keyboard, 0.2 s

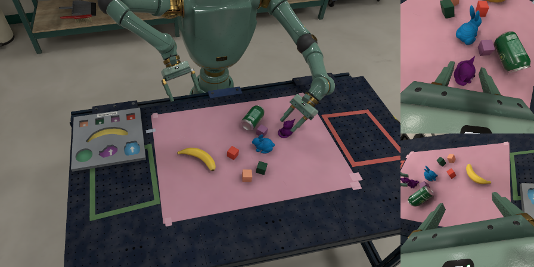R -72 986 1028, 36 68 -64, -88 1 -48, 110. L 368 1114 970, -61 69 -38, -53 0 85, 58. Base. Camera 1170, -1 77 64, 100 1 0

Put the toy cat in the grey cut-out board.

L> w1 x38
